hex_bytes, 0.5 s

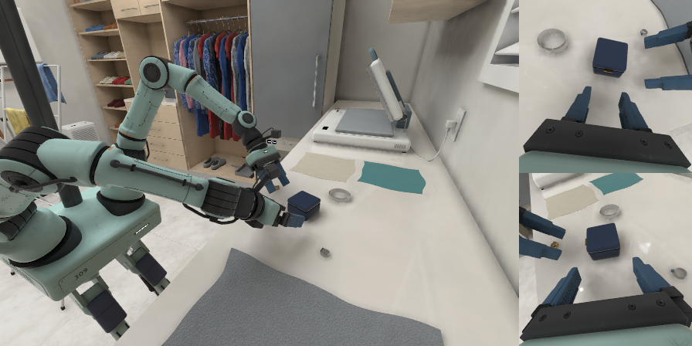R 53 364 490, 60 58 56, 68 0 -73, 94. L 49 358 621, 46 74 -49, -73 0 -68, 51. Camera 407, -1 45 89, 100 3 0

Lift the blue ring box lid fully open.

8358139C48008008000008278028C1800800800FDE
